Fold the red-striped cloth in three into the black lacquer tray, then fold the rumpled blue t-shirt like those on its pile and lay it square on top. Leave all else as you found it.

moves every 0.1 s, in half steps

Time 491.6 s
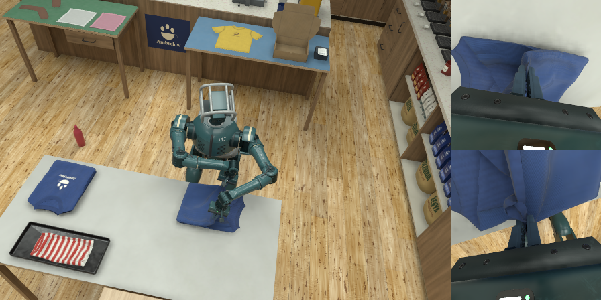C547 R521922567479598504404479518007e459865573 L508923513479598504404479518005e584869554

R531524494501500508500e550506508 L531524494501498512500
R531526494501500508500e550518508 L531524494503500510500
R529524494501502508500e544546503 L532526496503500510500
R516514495500502506500e526544500 L531524494501500512500
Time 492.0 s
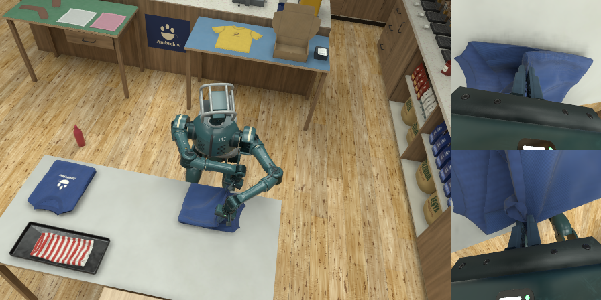C547 R528928565472596506406471518007e470870574 L516929512470595506406470517004e592874556

L518514495
hold
hold
hold
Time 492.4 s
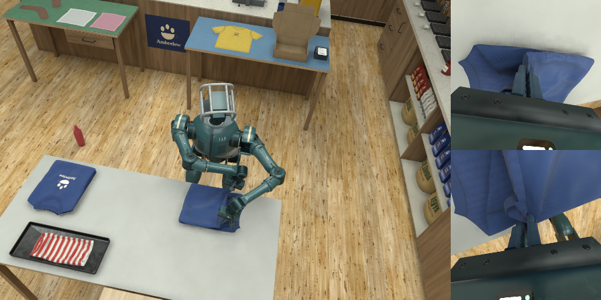C547 R529928565471595505406470519007e471873574 L519931512467594506407467518005e594876557

hold
hold
R504504500500500498500 L502504500
R510508499500500494500 L508508499
R518514497499498490500 L514512499
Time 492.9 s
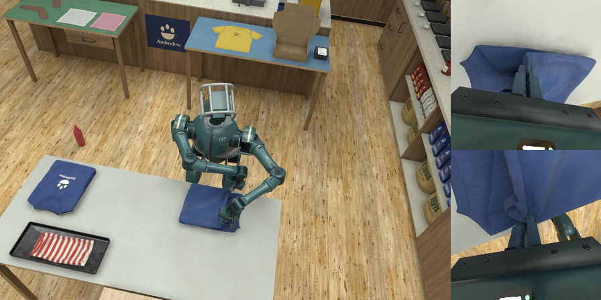C547 R530929564474596505405473519007e471873574 L520932511467594506407467517005e595876557

R524518496497498486500 L520514498500500498500
R528522496497500484500 L524518498
R529522494497500484500 L524520496500500498500
R526520496497498486500 L522518496
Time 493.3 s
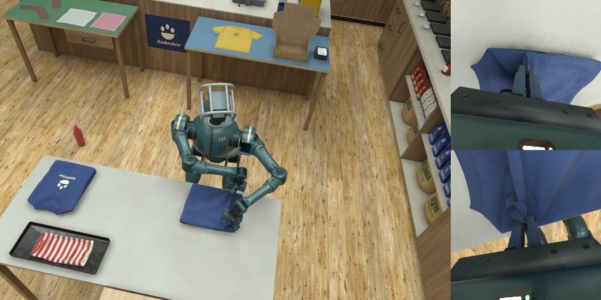C547 R535933564484599504403483518007e470876573 L524935511468595506407468518005e597877558

R524518496497498486500 L520516498500498498500
R522516498497500488500 L518514497
R518514497499500490500 L516512497498500496500
R518512497499500490500 L516512497
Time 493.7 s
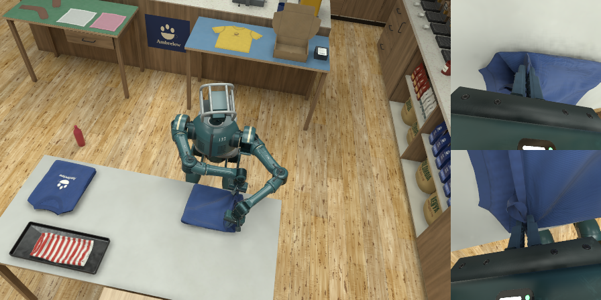C547 R540937563493600502402492518007e470879573 L528938510470595506406470517005e599878559

R516510497499500490500 L516510499500500498500
R516510499499500492500 L516510499500500498500
R514510499498500494500 L514508497
R510506499498500496500 L510506497500500498500
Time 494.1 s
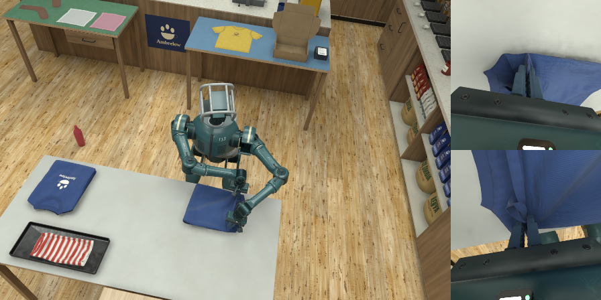C547 R544939563499600501402499518007e470881573 L532940510472596505406471517005e600879560

R506504498498500496500 L506504498500500498500
hold
hold
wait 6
R502500500500500498503 L502500498500500500510
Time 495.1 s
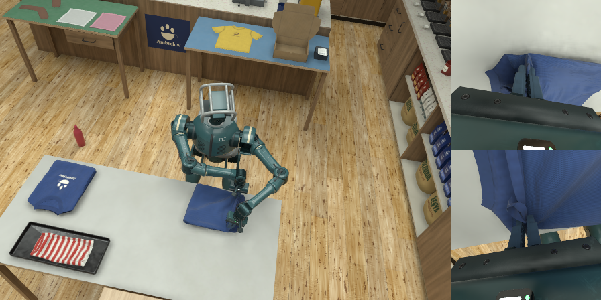C547 R544940562500600500402500518007e470881573 L532941510473596505406472517005e600879560

R506500498500500498511 L504500498500500500513
R508500499500502496500 L506500498
R510498499498502494508 L508498499498500500512
R508498499499500492500 L510496499
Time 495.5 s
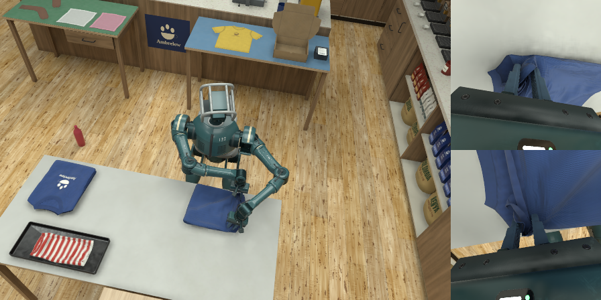C547 R546939562503600500402503519026e470881573 L533941510473596505406472518026e601879560

R508496499499500492500 L510494499
R506492498498500494500 L508490497500500498500
R506486498498500494504 L508484497500500496504
R504478498498500494500 L510478499498500494500
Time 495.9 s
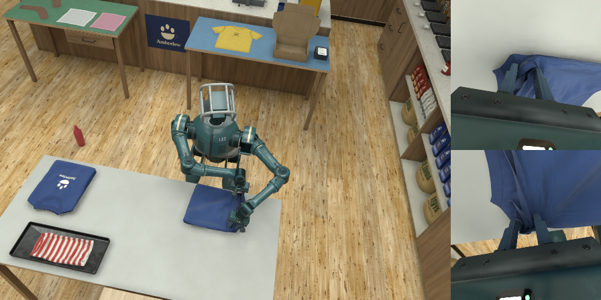C547 R547938562508600499402509518030e468881573 L535938509474596505405474518031e602878561

R504474498498500494500 L512476499498500494500
R504472500498500494500 L510474499498500494500
R500472500498500494504 L506474498499500492503
R490472501500500498500 L502474502499500492500
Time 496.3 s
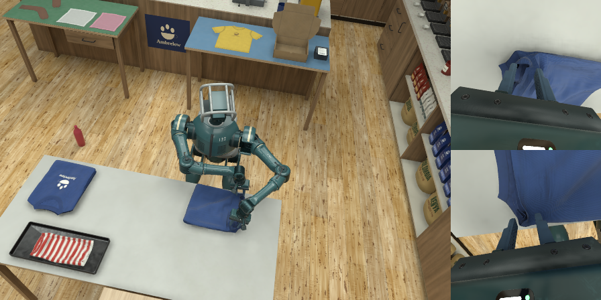C547 R548932562512599498403513518034e466878572 L537933509478598504404478518034e602875561

R476474504502500502500 L502476504499500490500
R457476509502500504500 L500478506499500490500
R439474509502500504500 L497478508499500490500
R425472512502500504500 L499476512497500488500
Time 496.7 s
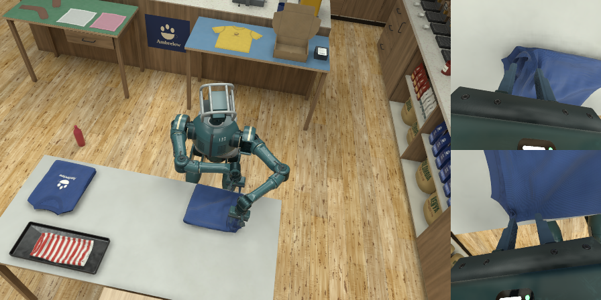C547 R541927563511599498402511518034e458875571 L538928510485599502403485518034e600872560

R417474514502500504503 L499476512497500488504e494474502
R415476513502500504500 L497478514499500488500
R415478513502500504500 L497480514499500490500
R421480514502500504500 L497484512499500490500
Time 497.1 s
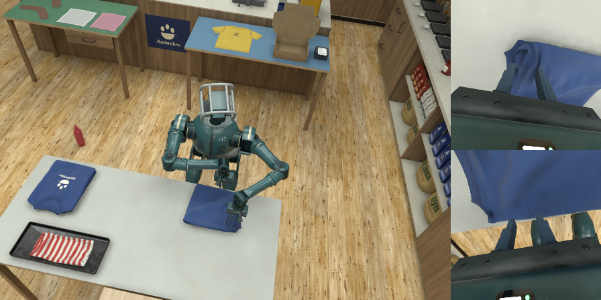C547 R521921566509600499402509519037e441872571 L537922513495600500402495518038e598867560

R431482511500500504503 L497486510499500492500
R449488508 L497490508498500494500
R469494506 L500494506500500496503
R486498503
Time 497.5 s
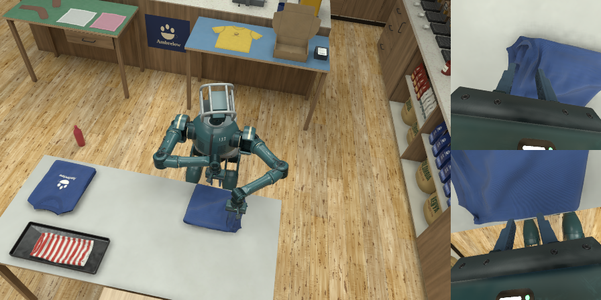C547 R510918568507600498402507519040e431871573 L537920514500600499402500518038e597865560

hold
hold
R500500500
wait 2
R498500500 L498500500500502500500
R496502500 L496502500500504500497
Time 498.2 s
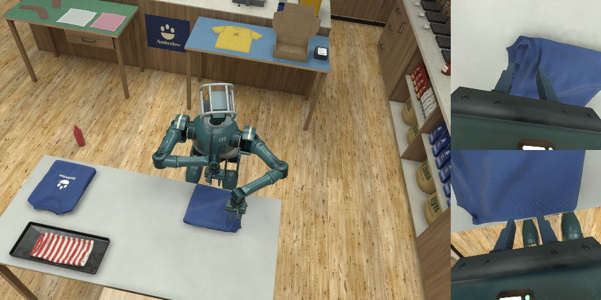C547 R508918568507600499402507519040e430871573 L537920515500600500402500519041e597865560

R494504500 L494504502500508500500
R492504499502500502497 L492504501500512500500
R490504499 L488504503500518500500
R488506501 L486506503500520500500
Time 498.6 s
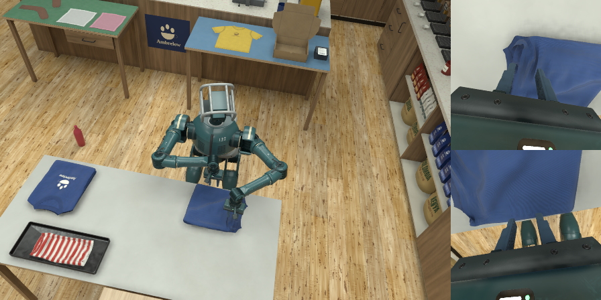C547 R506919568506600499402506519037e429871573 L534921515500600500404500530038e596865559

R486508501500500502500 L484508503500522500500
R484508501 L482510503500526500500
R482510501500500502500 L480510502500528500500
R480510500 L480512504500528500497
